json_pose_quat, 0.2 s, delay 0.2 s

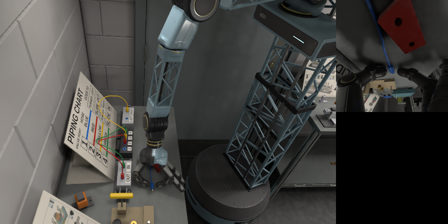R 726 219 9, 17 47 -87, -89 44 7, 24, tips 0 -24 158, 30 125 157, 0 23 160, -30 123 158. Camera 958 721 955, -34 -65 -68, -92 38 9
{"arm": {"position": [0.726, 0.219, 0.009], "rotation": [0.201, -0.502, 0.825, 0.163], "gripper": 0.024, "thumb": [0.000, -0.024, 0.158], "index": [0.030, 0.125, 0.157], "middle": [0.000, 0.023, 0.160], "ring": [-0.030, 0.123, 0.158]}}

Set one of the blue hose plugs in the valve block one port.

{"arm": {"position": [0.726, 0.219, 0.005], "gripper": 0.016, "thumb": [0.000, -0.018, 0.158], "middle": [0.000, 0.018, 0.160], "ring": [-0.030, 0.126, 0.157]}}
